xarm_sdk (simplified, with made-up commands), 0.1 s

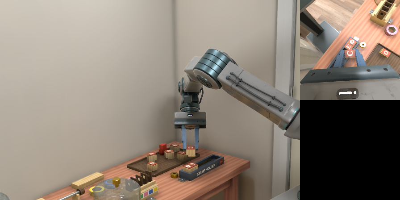R 569 21 91, -43 42 -80, 70 72 0, 30. Camera -575 1154 686, 74 -62 -25, -65 -76 -3
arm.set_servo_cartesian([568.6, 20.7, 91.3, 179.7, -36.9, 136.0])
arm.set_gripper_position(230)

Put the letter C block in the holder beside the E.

arm.set_servo_cartesian([561.5, 18.8, 91.2, 179.7, -36.9, 126.0])
arm.set_gripper_position(5)
